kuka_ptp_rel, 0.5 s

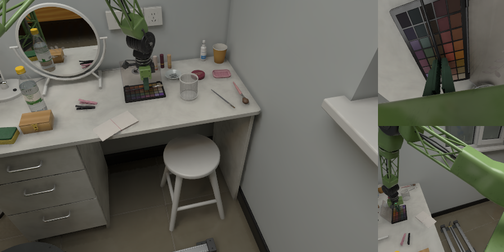R joints -14 59 99 0 22 -138, 864 208 17, 0 0 -100, 46 89 0, 6. Torso joints 721. Base. Camera 308 -703 772, 49 54 -68, 74 -67 0

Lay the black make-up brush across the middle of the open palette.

PTP_REL {A1 -0.01, A2 0.61, A3 -0.05, A4 -0.26, A5 -0.72, A6 0.21}
GRIP(21.1)
